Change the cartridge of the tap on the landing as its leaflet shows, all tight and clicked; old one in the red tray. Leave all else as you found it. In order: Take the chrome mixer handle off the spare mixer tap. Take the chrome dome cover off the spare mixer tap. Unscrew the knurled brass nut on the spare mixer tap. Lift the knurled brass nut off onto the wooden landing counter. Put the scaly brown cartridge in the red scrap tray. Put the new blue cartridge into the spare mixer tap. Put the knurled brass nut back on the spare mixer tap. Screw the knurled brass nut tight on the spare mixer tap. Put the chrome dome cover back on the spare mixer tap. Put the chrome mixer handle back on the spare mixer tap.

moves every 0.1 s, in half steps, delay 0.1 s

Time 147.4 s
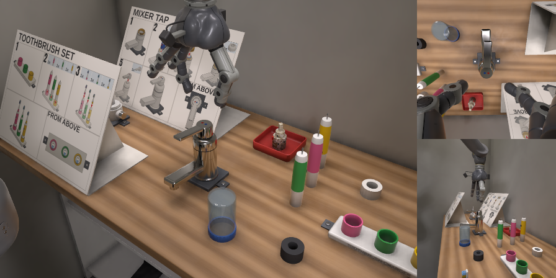C534 R494597436500600500427500568069t500453676i530625657m500545678r470625657e465483353

done
